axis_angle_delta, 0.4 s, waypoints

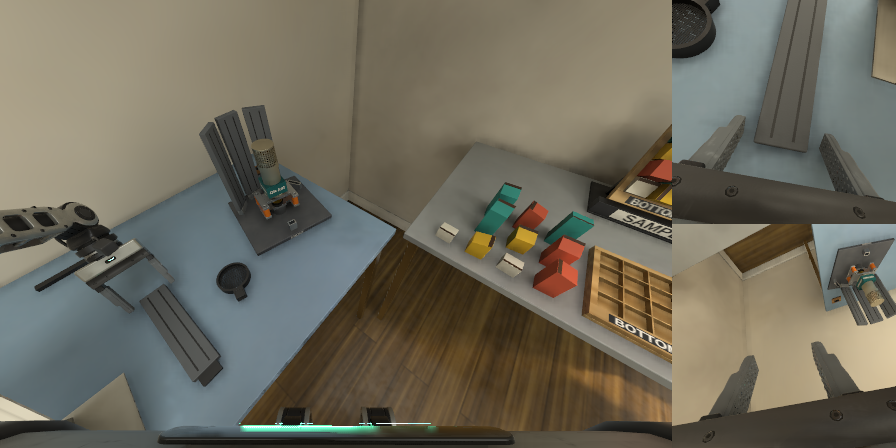R 537 -406 533, 53 46 -71, -64 76 1, 59. L 334 442 25, -38 -46 -80, -77 63 0, 82. Base. Head 0 50. Camera 117 0 536, 64 0 -77, 0 -100 0

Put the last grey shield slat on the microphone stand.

right position: 0.0 0.0 0.0; rotation: 0.46 -0.89 0.03 0.1
left position: -0.1 -0.2 -1.0; rotation: 0.74 -0.53 0.41 0.1
base: 0.0 0.0 0.0
